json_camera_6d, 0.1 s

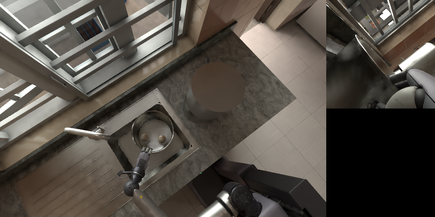R -90 224 884, 17 -21 96, 33 -91 -26, 0, tips 14 32 103, 21 45 103, 4 45 103, -10 51 102. Camera 989, -1 -24 -97
{"arm": {"position": [-0.090, 0.224, 0.884], "rotation": [-0.927, -0.364, 0.087, 0.332, -0.907, -0.259], "gripper": 0.000, "thumb": [0.014, 0.032, 0.103], "index": [0.021, 0.045, 0.103], "middle": [0.004, 0.045, 0.103], "ring": [-0.010, 0.051, 0.102]}}

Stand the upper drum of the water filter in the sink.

{"arm": {"position": [-0.084, 0.230, 0.935], "rotation": [-0.923, -0.375, 0.087, 0.339, -0.898, -0.279], "gripper": 0.000, "thumb": [0.021, 0.068, 0.078], "index": [0.016, 0.031, 0.096], "middle": [0.004, 0.040, 0.099], "ring": [-0.010, 0.045, 0.099]}}
